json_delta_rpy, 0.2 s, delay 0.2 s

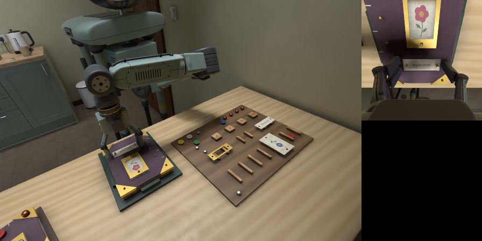R 511 -266 908, 0 0 -100, -12 -99 0, 96. Base. Camera 1003 -375 1324, -66 48 -58, 64 76 -10

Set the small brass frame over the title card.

{"arm": {"position": {"x": 7.9, "y": 8.9, "z": 10.0}}}
